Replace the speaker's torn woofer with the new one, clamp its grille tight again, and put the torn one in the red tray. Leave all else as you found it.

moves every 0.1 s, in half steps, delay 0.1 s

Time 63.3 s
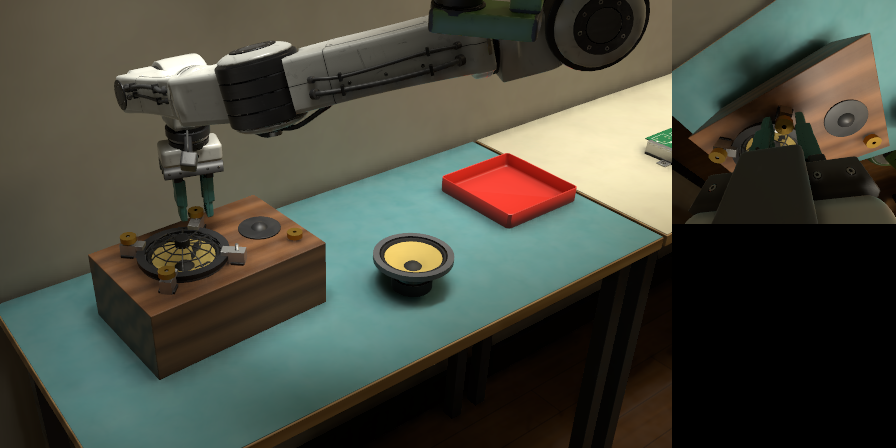C531 R441673549500600500599500513032e477589480

R502500501500612500484
R502498501502574501500
R502498501502534501500
R500500500
R500500500500494500500
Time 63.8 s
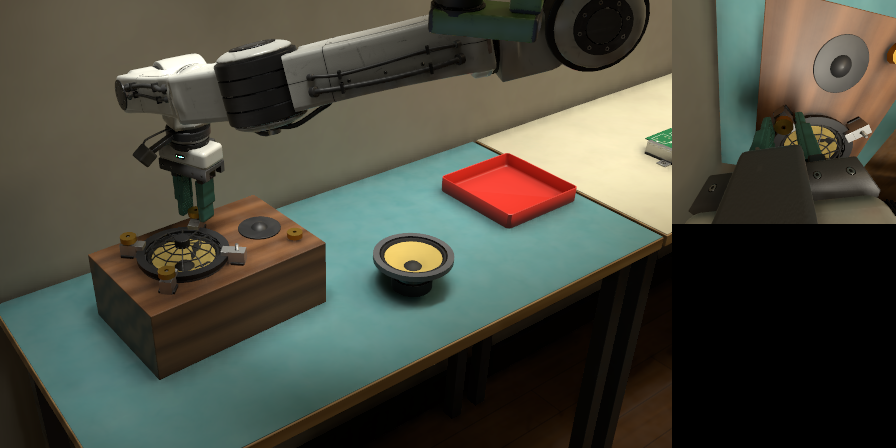C531 R441673549500600501585500447029e477589480

R500500500500450500500e500496500
R501500498498406499500
R501500498498386499500
R501500498500382500500e500502500
R501500498500380500490
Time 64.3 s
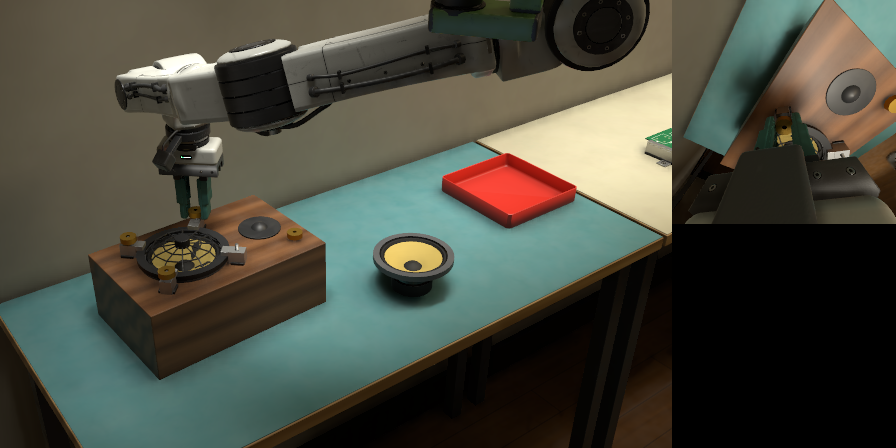C531 R441673550500600500599500512023e477589480

R501500498500380500500e500500500
R501500498500380500500
R503500500501380498500
R503500500501380498500e500506500
R503500500500382500500
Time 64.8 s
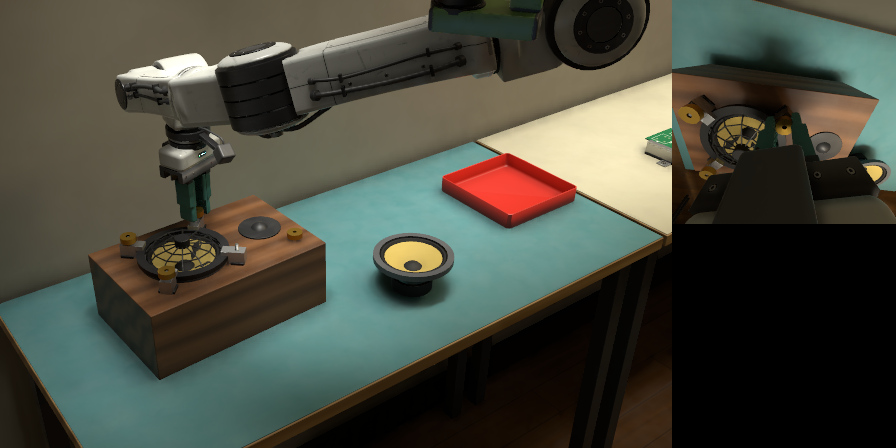C531 R441673550500600500535500594023e477590480

R503500500500382500500e500502500
R503500500501380498500
R503500500501380498500e500504500
R503500500501380498500
R502500501501382498500e501504498
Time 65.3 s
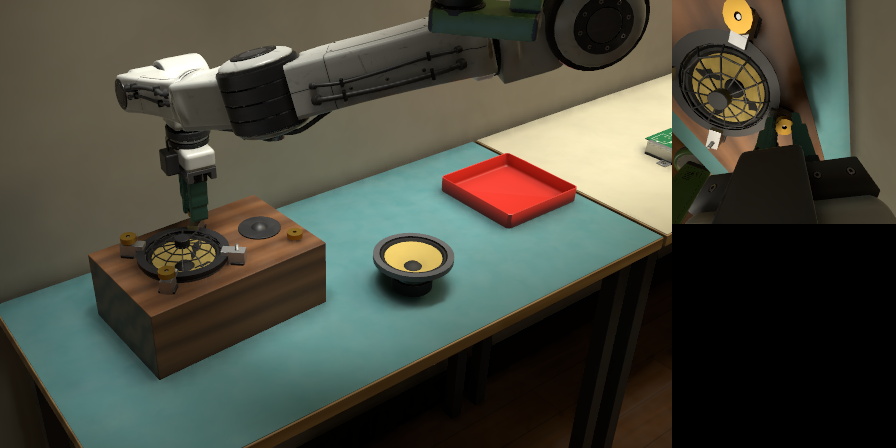C531 R441673549500600500433500574023e478591479

R502500501501388498500
R502496501500426500500
R502494501500466500500
R500494500
hold
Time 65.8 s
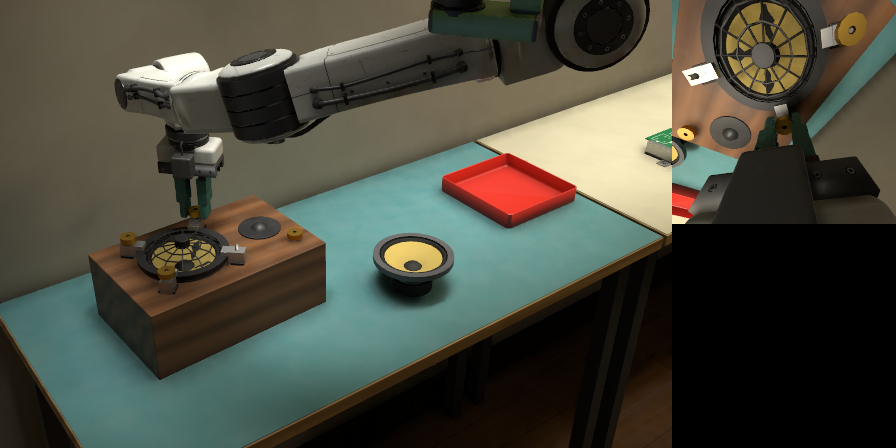C531 R441673549500600500401500515023e478592479

hold
R500486500
R502474501500508500500
R508470506500544500500e495476496
R518474513500584500500e494476501
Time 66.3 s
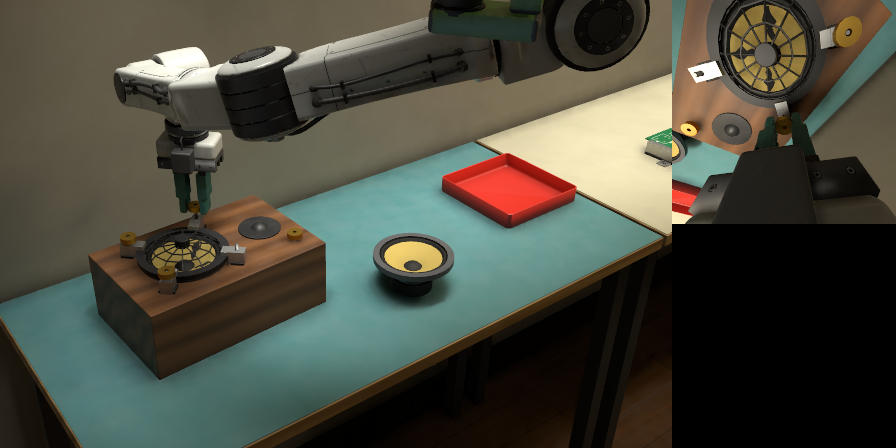C531 R441669550500600500402500521023e477589478

R533478526500606500500e496482509
R546486536500610500500e497492518
R553494543500610500500e499492522
R557500544500608500500e499494529
R556510546500608500500e501500533
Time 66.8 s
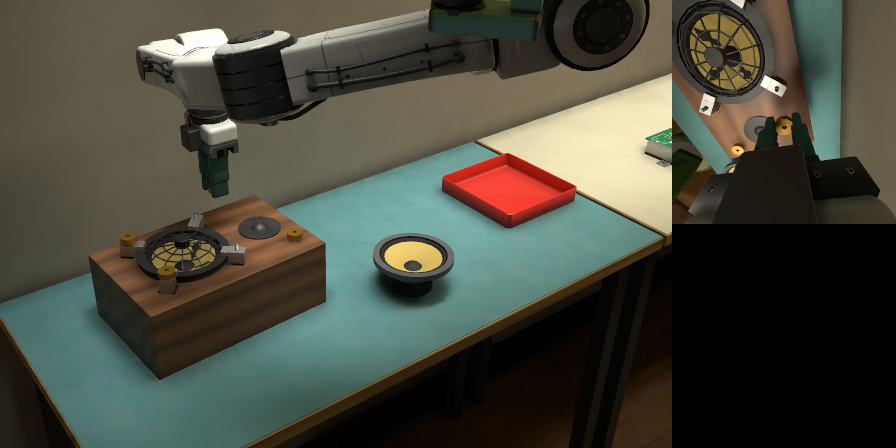C531 R452666558500600500462500592023e476586483

R553522543500610500500e504510535
R541534532500610500500e506516529
R526542519500610500500e506518522
R511540508500610500500e505516516
R505534504500602500500e505514511
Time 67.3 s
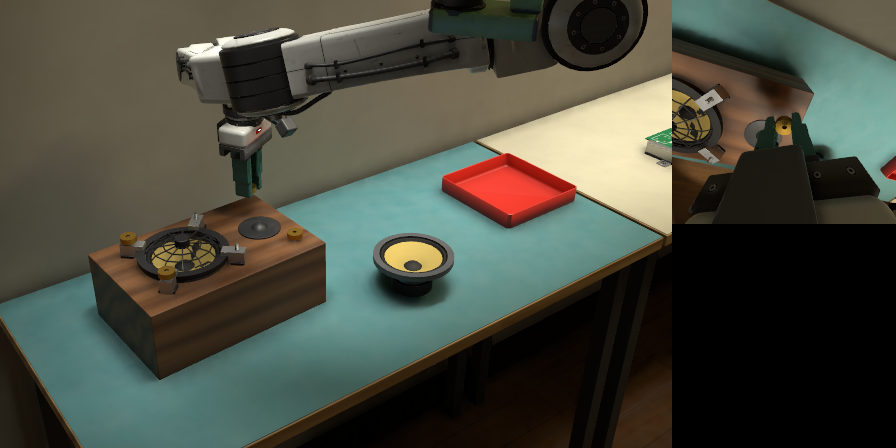C531 R462674567500600500558500581023e478589490

R502526501500564500500
R501524498500524500510
R500514500
hold
R500500500
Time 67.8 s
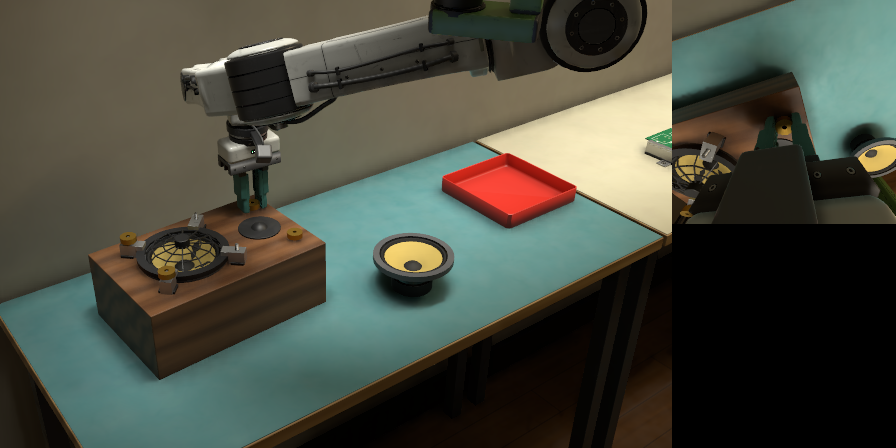C531 R462680567500600500585500553031e479592491

hold
R500500500
hold
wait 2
R500482500
R500464500500506500500
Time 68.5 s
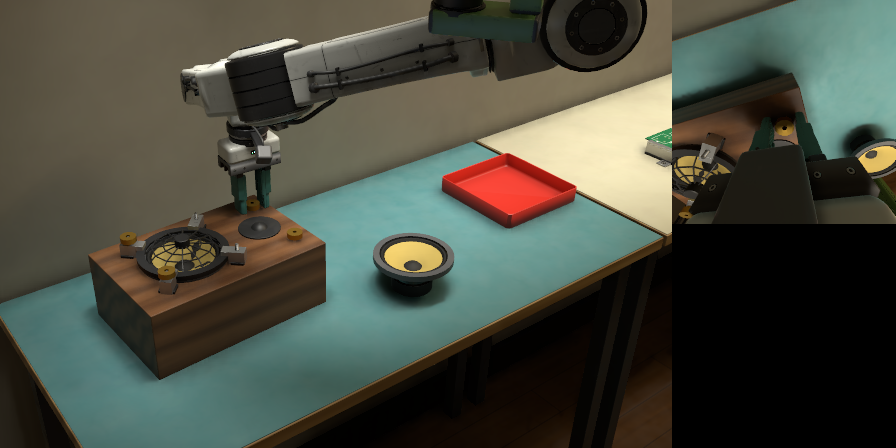C531 R462679567500600500585500553033e478592491

R496452495500530500500
R488452489500556500500e491466486
R467456474500568500500e490466476
R446466455500570500500e493474462
R428484440500572500500e496492458
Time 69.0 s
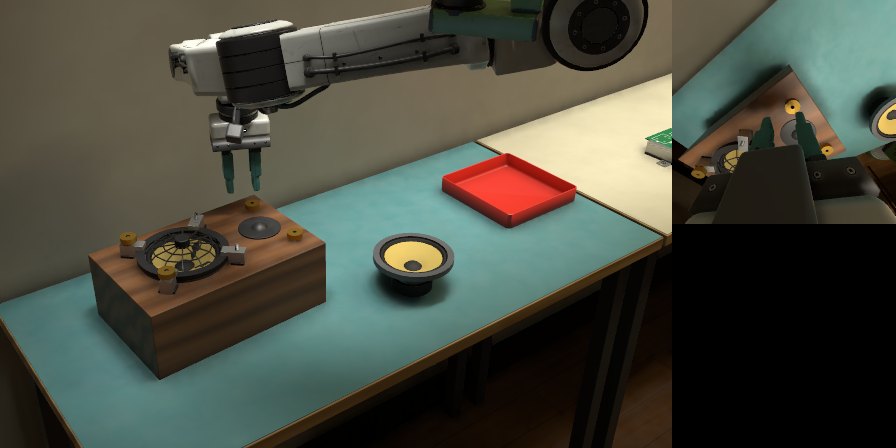C531 R456667561500600500600500509033e476584485

R418498435500572500500e499496460
R417506434500572500500
R415506433500572500500
R416506431500572500500
R418506433500572503500
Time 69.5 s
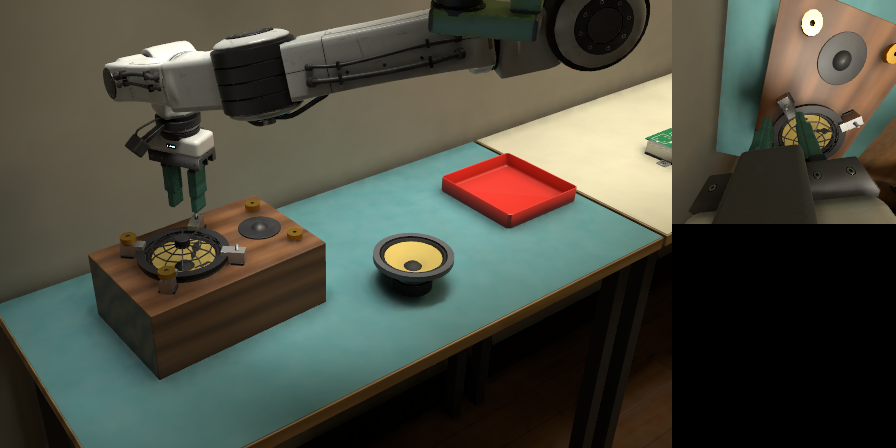C531 R433668544501600500584499446033e476585477

R426506439500572503500e500504493
R435506447500572500500e501502506
R448502459500572500500
R464502471499568502500
R482502484499544502500
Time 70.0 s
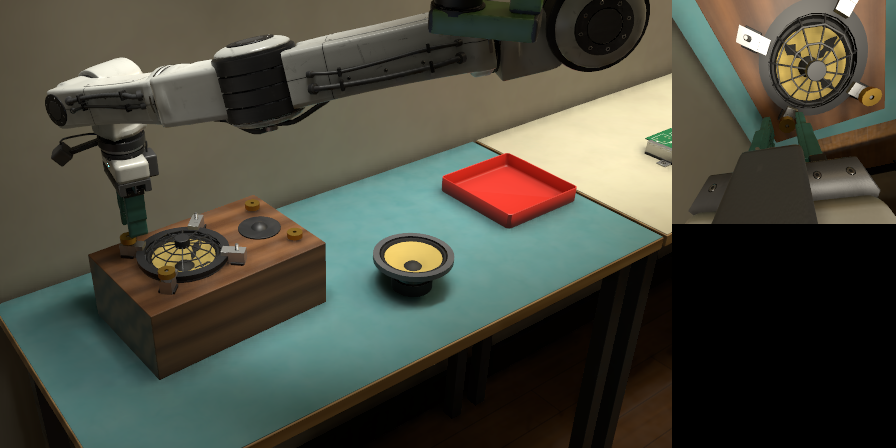C531 R418669531500600500535500406033e477587478

R494500495
hold
hold
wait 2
R502504501
R500510503
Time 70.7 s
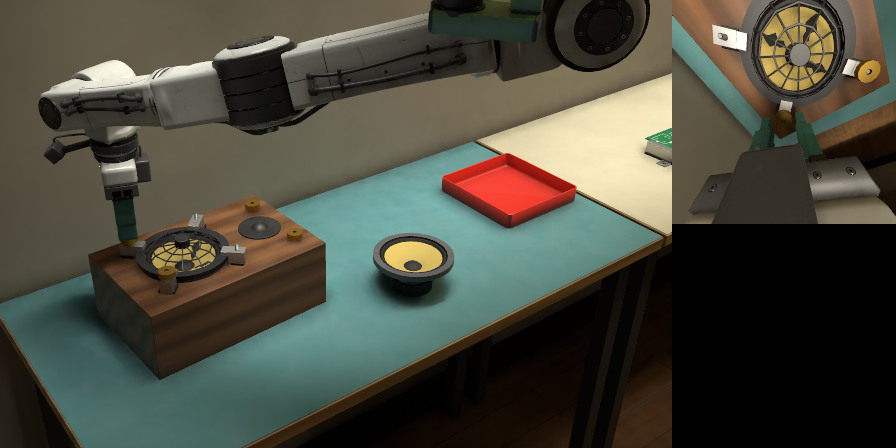C531 R417670530500600500528500404033e477587478

R500520503
R500524500500502500480
R501518498
R500506500502500501500
R500500500
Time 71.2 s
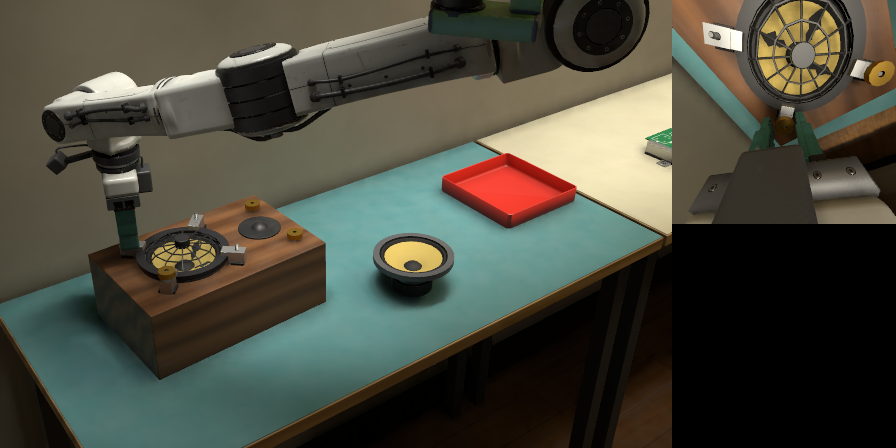C531 R417674530500600500528500404025e477590480

hold
hold
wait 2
R500500500500454500500
R500500500500406500500e498494503
R500500500500386500500
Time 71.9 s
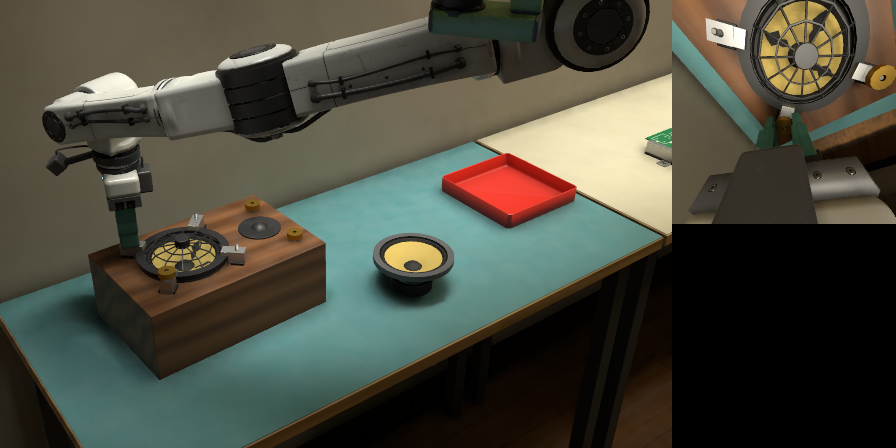C531 R417674530500600500548500413023e477590480

R500500500500386500500
R500500500500386500500
R500500500500386500500
R500500500500386500500e500500503
R501500498500386500500
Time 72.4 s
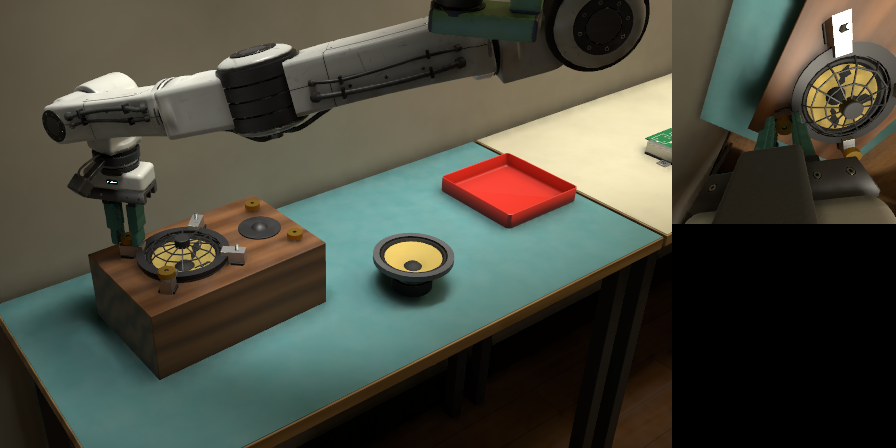C531 R417674530500600500600500498023e477590480

R501500498501386498500e500496500
R501500498501386498500
R503500500500386500500
R503500500500384500500
R503500500501386498500e497498500
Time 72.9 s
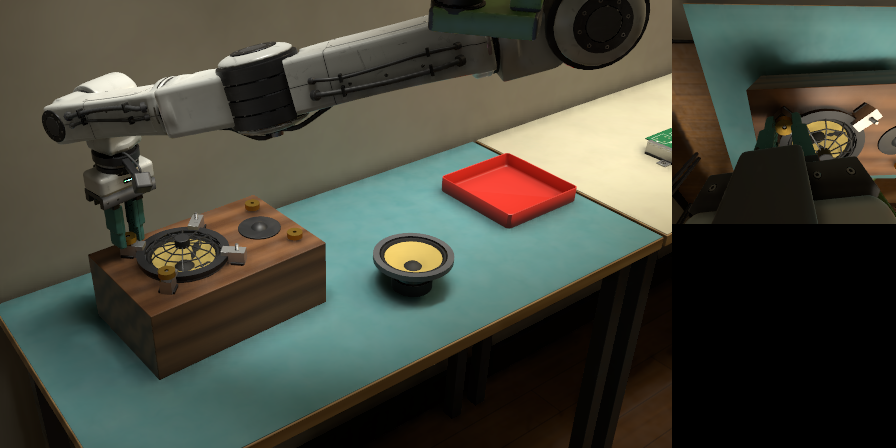C531 R417674530499600500551500586023e478590480

R503500500501386498500
R503500500501386498500
R503500500501386498500
R502500501501386498500e500498503
R502500501501386498500
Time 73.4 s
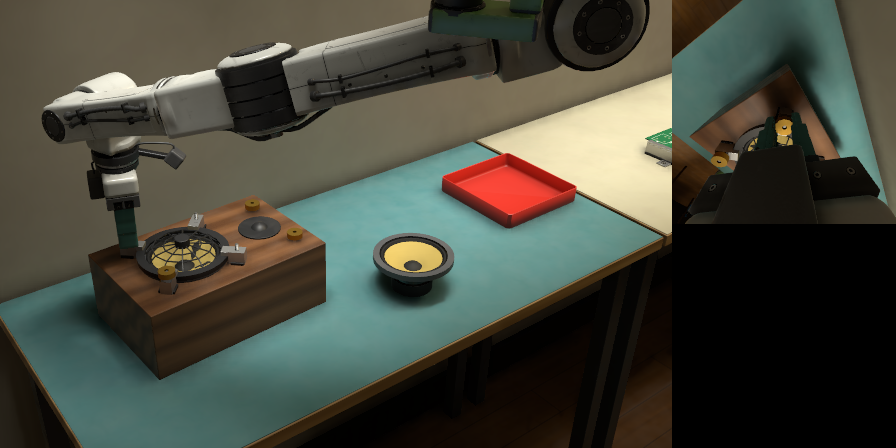C531 R417674530500600500451500587023e477590480

R502500501500386500500
R502500501500384500500
R502500501500384500500e500500500
R502500501500386500500
R502500501500386500500e500496500
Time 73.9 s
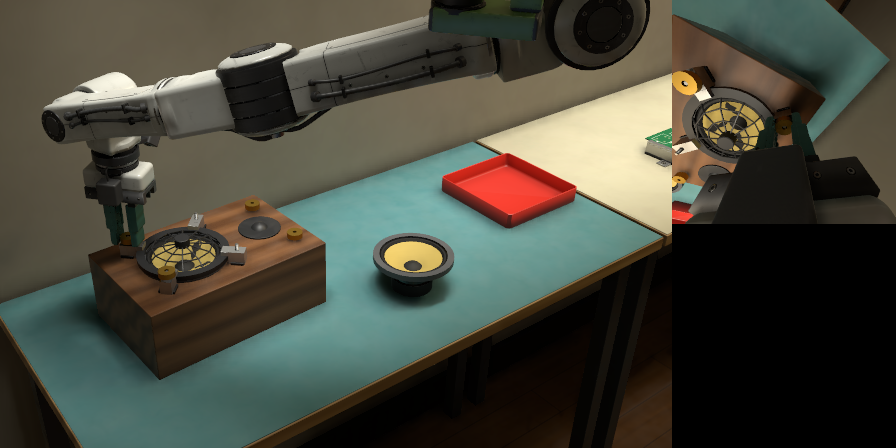C531 R417674530500600500400500501023e477590480

R500500503500392500510
R500500503500428500509
R500500503502468501500
hold
hold
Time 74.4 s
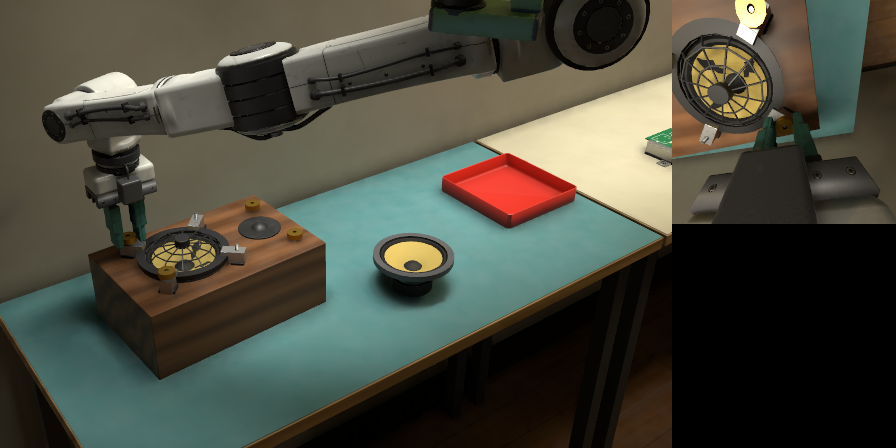C531 R417674530500600500420500440032e477590480

hold
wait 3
R500498500500546500500
R500498500500594500500e498496503
R501500498500614500500
R500500500500614500500
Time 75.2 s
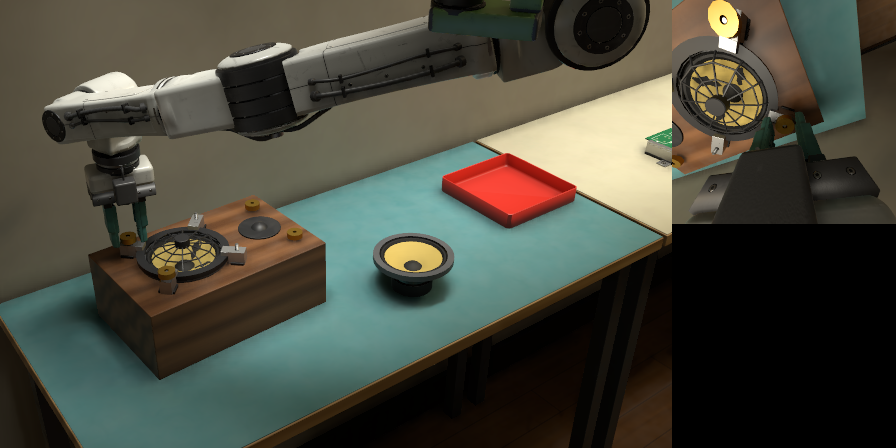C531 R417674530500600500402500480032e477589480

R501500498500614500500
R500498500500614500500e499498502
R500500500499614502500
R500500500500616500500
R500498500500616500500
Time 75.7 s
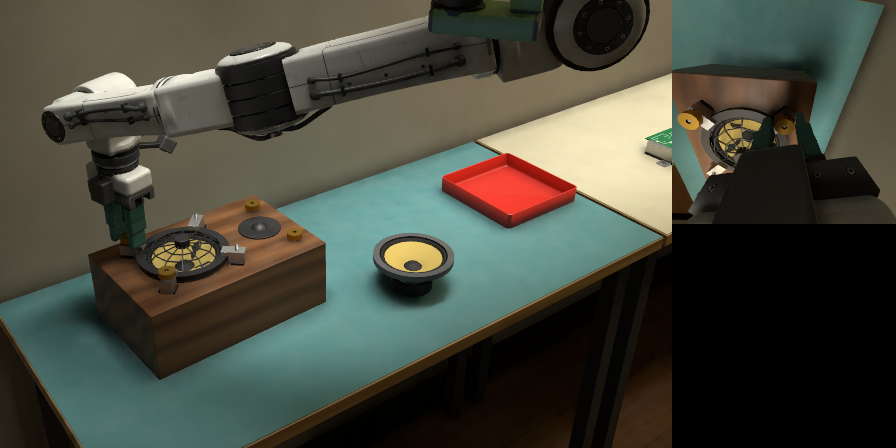C531 R417674530500600500434500575032e477590480

R500498500500614500500e499494502
R502500501500614500500
R500500500500614500500
R501500498500616500500
R500498500500616500500e502498501
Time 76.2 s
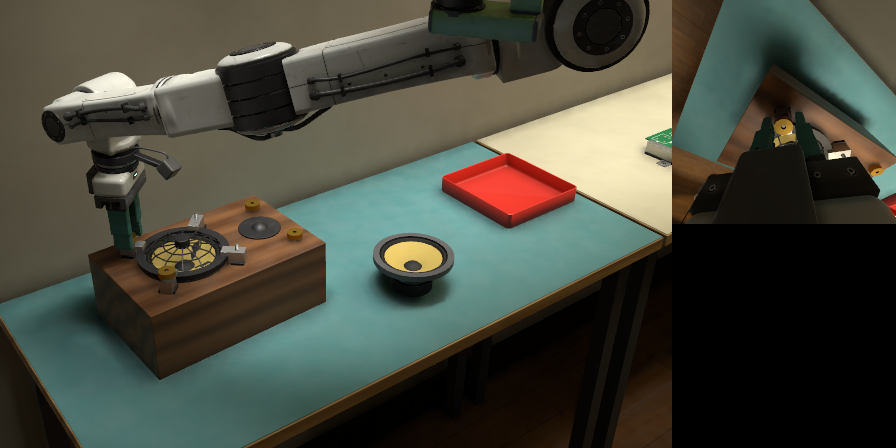C531 R417674530500600500532500595032e477590480

R500498500499614502500
R500498500500614503500
R500500500500616500500e501498498
R500500500500616500500
R502500501500614500500
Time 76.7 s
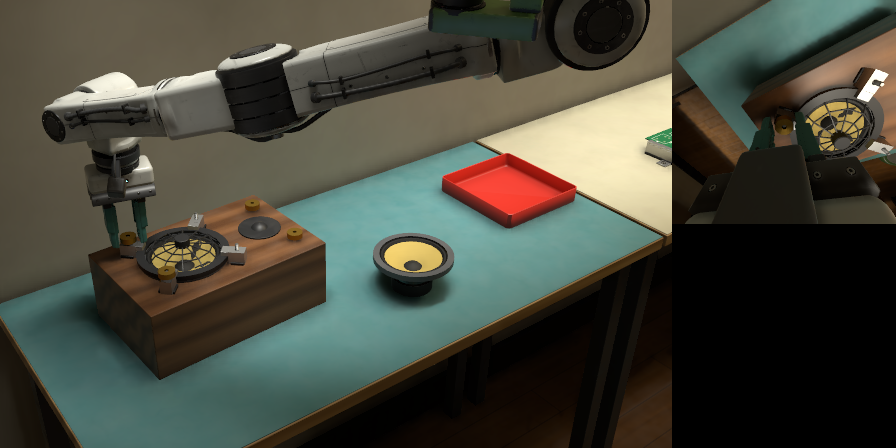C531 R417674530500600500598500518032e477590480

R501498498500614500500
R500498500500614500500e499496502
R500500500500614500500
R500500500500616500500
R500498500500616500500
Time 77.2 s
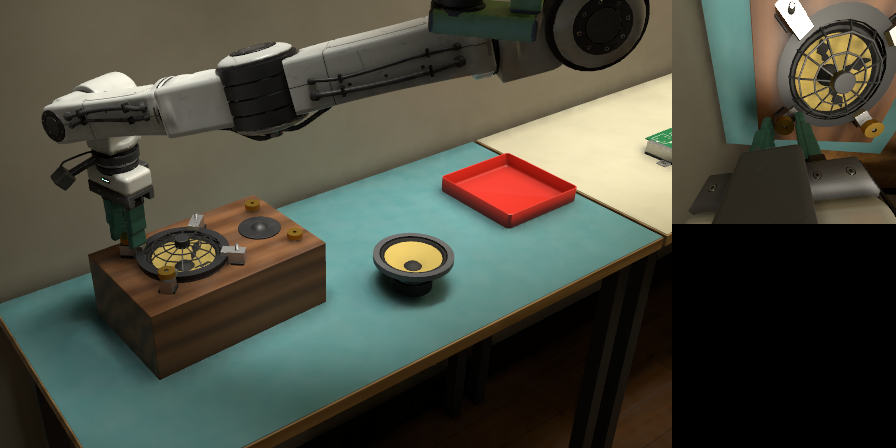C531 R417674530500600500564500424032e477590480

R500498500502614501500e498496499
R500500500502608501484
R500500500500572500500
R503500500500532500500
hold
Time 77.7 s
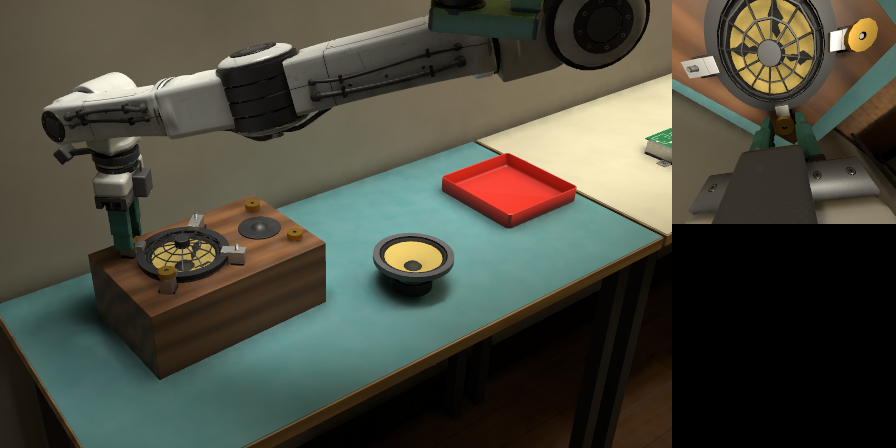C531 R417674530500600500485500401026e478590480

R500498500500494500500
R500498500500454500500
R500498500500410500500
R500498500500388500490e497494500
R500498500500386500500
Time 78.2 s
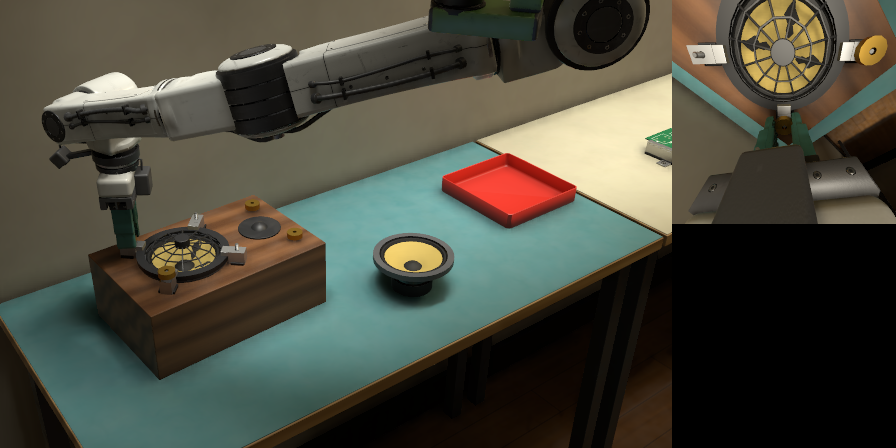C531 R417674530500600500527500404023e477590480

R500498500500386500500
R500498500500384500500
R500498500500384500500e499494502
R500498500500384500500
R500498500500386500500
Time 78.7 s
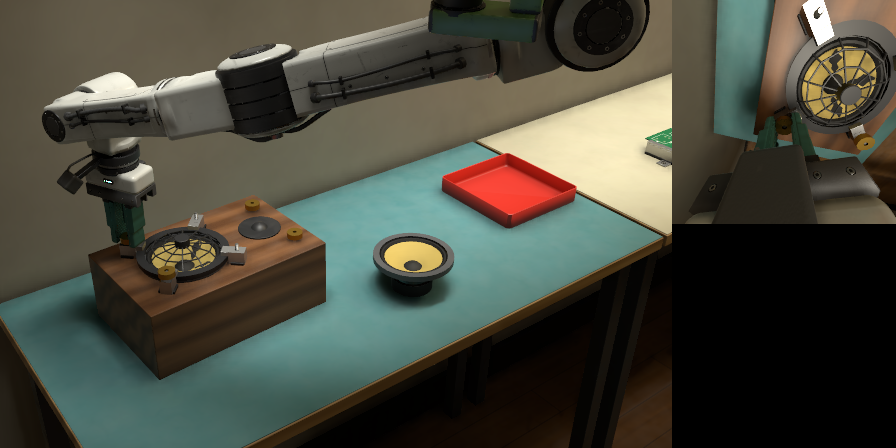C531 R417674530500600500597500476023e477589480

R500498500501386498500
R500498500501384498500
R500498500500384500500e499496502
R500498500500384500500
R502498501501384498500
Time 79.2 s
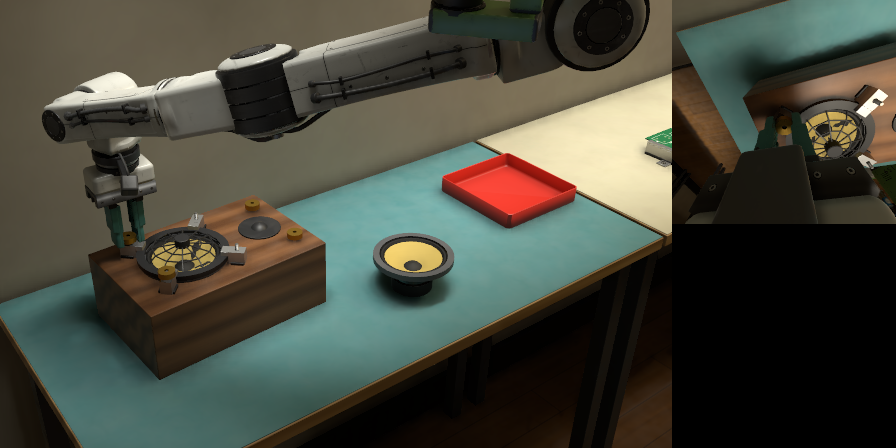C531 R417674530500600500569500573023e477590480

R502498501501386498500e500498500
R502498501501386498500
R500498500500384500500
R502498501500384500500e500498500
R502498501500386500500
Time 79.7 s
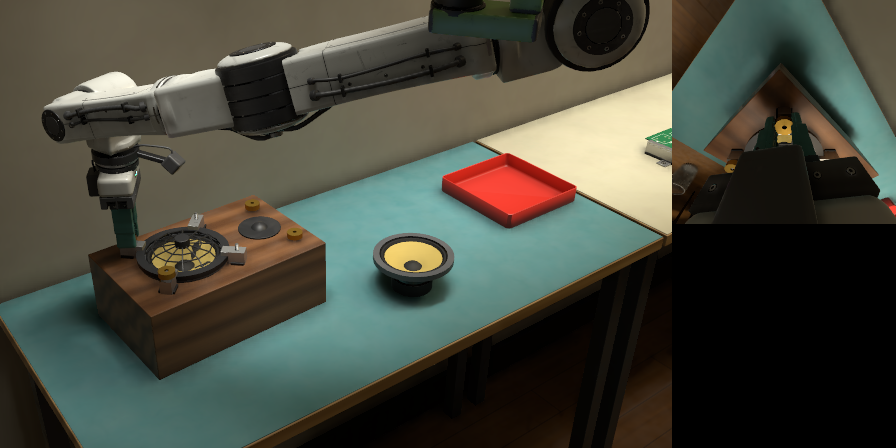C531 R417674530500600500470500596023e477590480

R502498501500386500500
R502498501500384500500e500498500
R500498500500384500500
R500498500500384500500
R502498501500386500500e501500498
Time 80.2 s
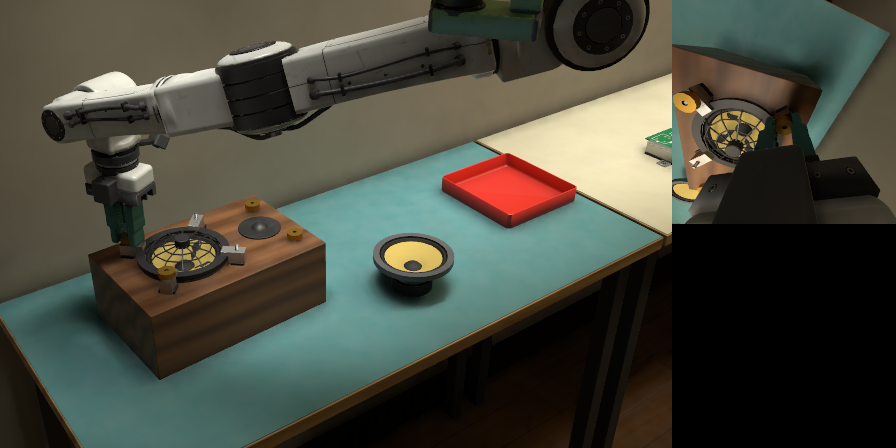C531 R417674530500600500402500521023e477590480

R502498501500386500500
R502498501500392500510e500496500
R500498500500428500509
R500498500500468500500
R500498500500490500500
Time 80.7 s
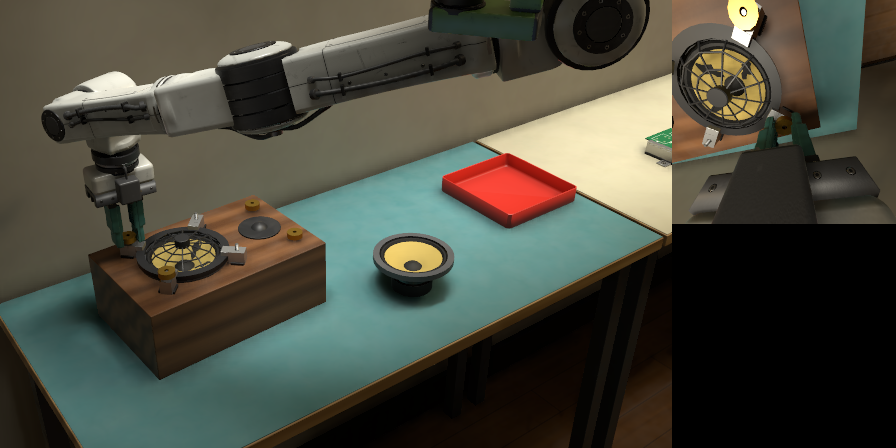C531 R417674530500600500419500441023e477589480

hold
R500500500
hold
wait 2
R500498500500546500500
R500498500500594500500
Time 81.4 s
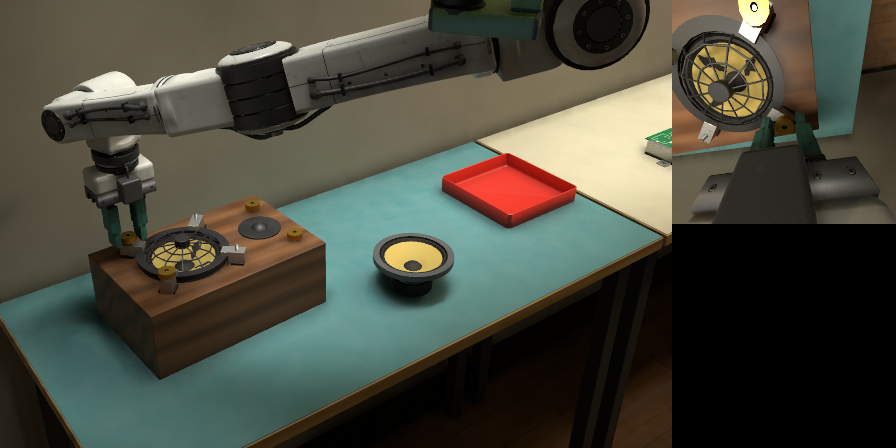C531 R417674530500600500418500442032e477590481

R501500498502614501500e496494495
R501500498500614500500
R501498498500614500500
R503500502500614500500
R501500498500614500500
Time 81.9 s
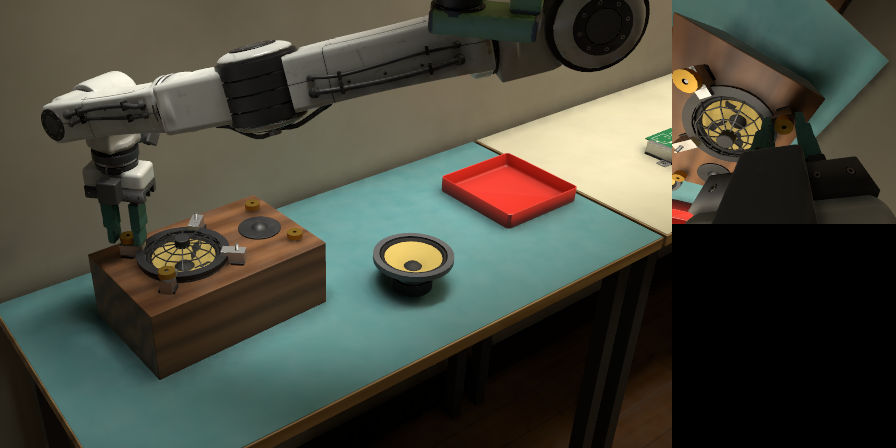C531 R417674530500600500408500540032e477590480

R500498500500614500500e499496502
R500498500500616500500
R500498500500616500500
R500502500500614500500
R500500500500614500500e502500501
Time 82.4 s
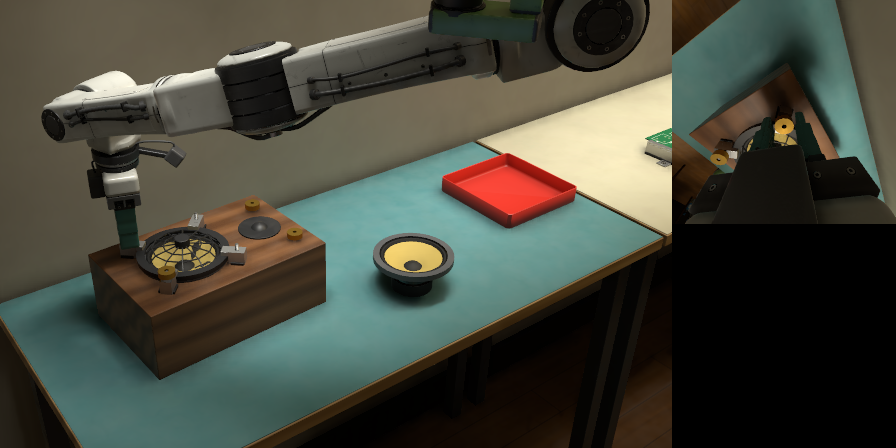C531 R417674530500600500490500599032e477590480

R500498500500614500500
R500498500500614500500
R500500500500616500500e500494500
R500500500500616500500
R500498500502614501500
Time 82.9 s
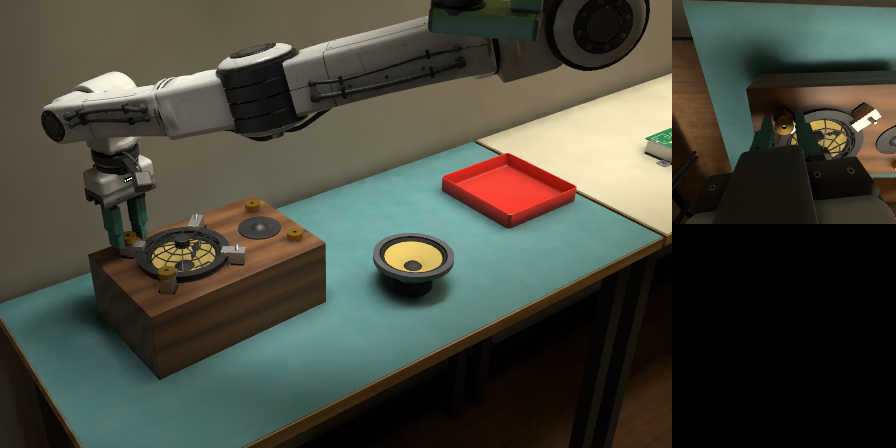C531 R417674530500600500582500558032e477589480

R503500500500614500500
R500498500500614500500
R500500500500614500500e500498503
R500500500502614501500
R500498500502616501500
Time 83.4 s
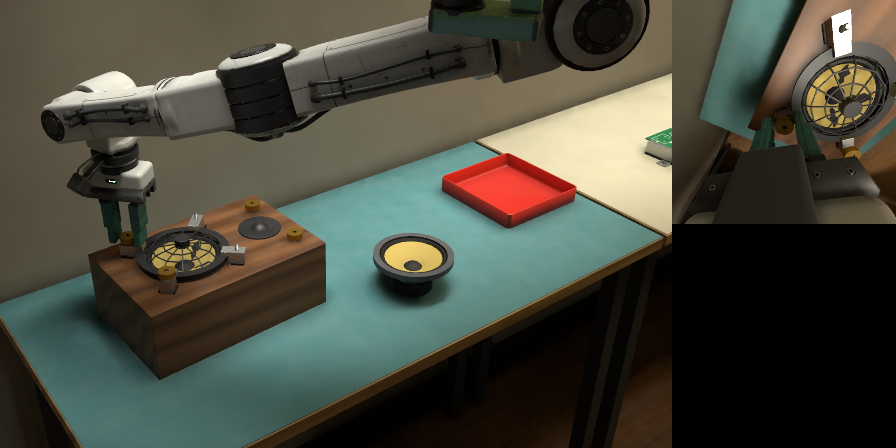C531 R417674530501600500591500458032e477590480

R500500500500616500500e500494500
R500500500499614502500
R500498500499614502500
R501498498500608500484
R502500501501572498500
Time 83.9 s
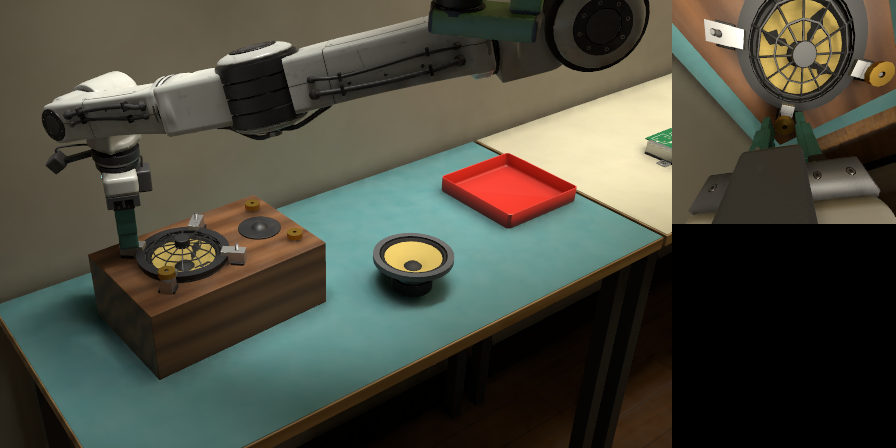C531 R417674530500600500509500400032e477590480

R500500500500532500500
hold
R500498500500494500500
R500498500500454500500
R500498500500412500500e500494500
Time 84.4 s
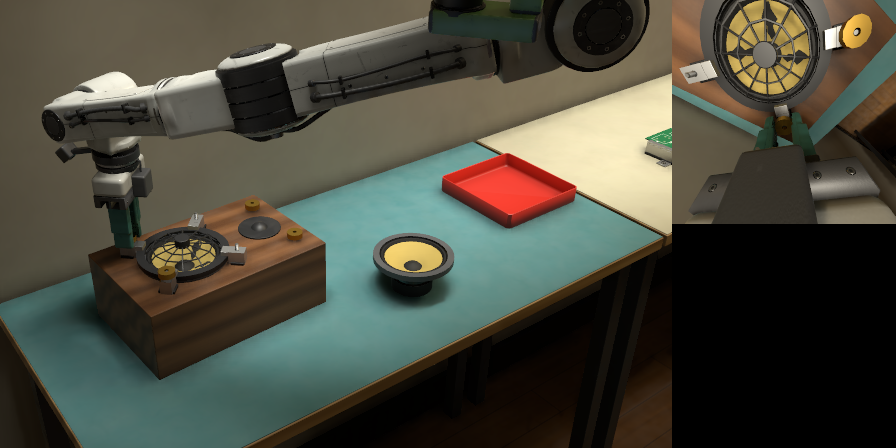C531 R417674530500600500491500400023e477590480

R500498500500390500500
R500498500500386500500
R500498500500384500490
R500498500500384500500e500498500
R500498500500384500500
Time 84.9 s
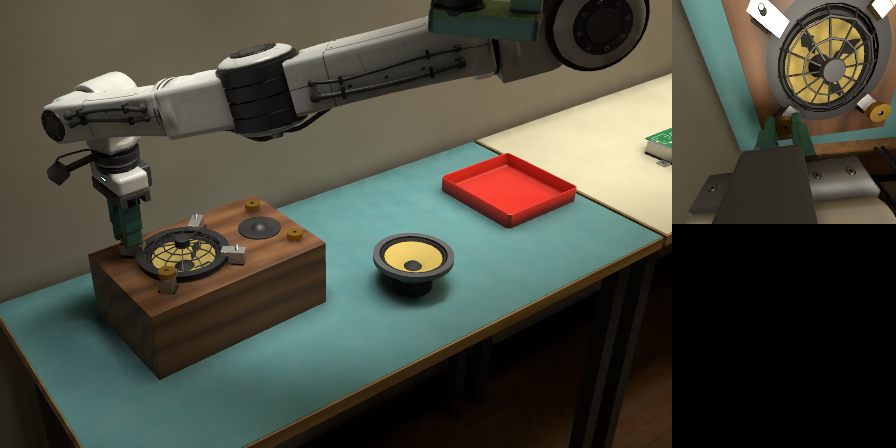C531 R417674530500600500579500439023e477590480

R500498500500386500500
R500498500500386500500e500496500
R500498500500384500500
R500498500500384500500
R500498500500386500500e498496499
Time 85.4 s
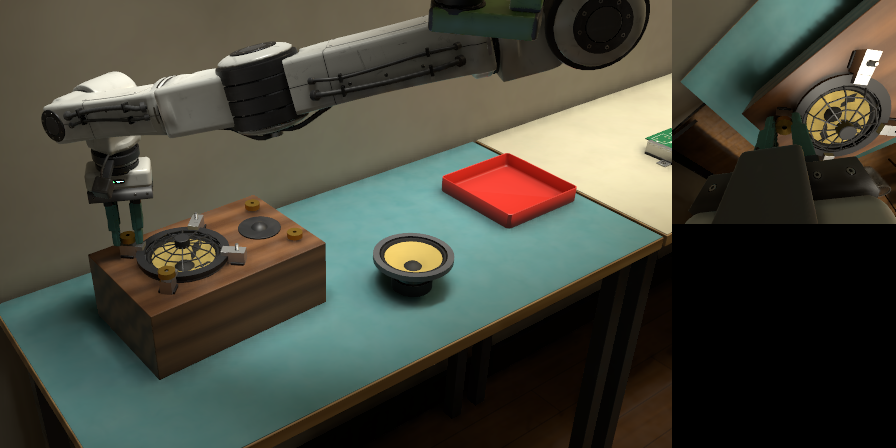C531 R417674530500600500592500539023e478590480

R500498500500386500500
R500498500500386500500
R500498500500384500500
R502498501500384500500e500496500
R502498501500386500500
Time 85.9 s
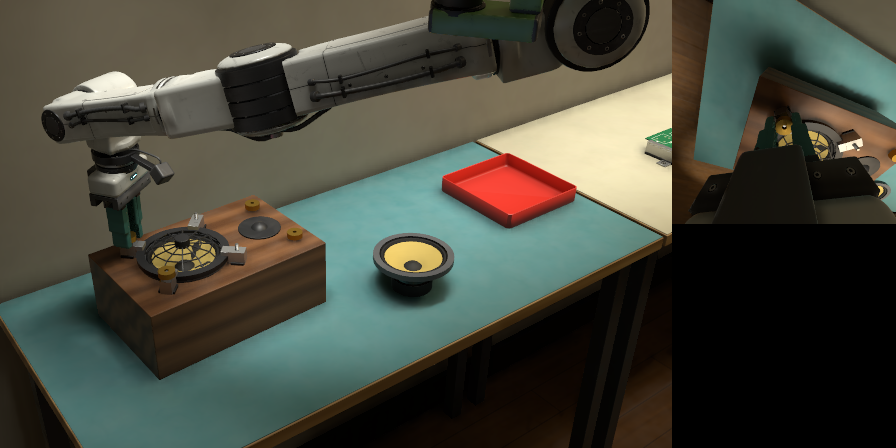C531 R417674530500600500511500599023e477590480

R502498501500386500500
R500498500500386500500e500500500
R500498500500386500500
R500498500500384500500
R502498501500384500500e500498500
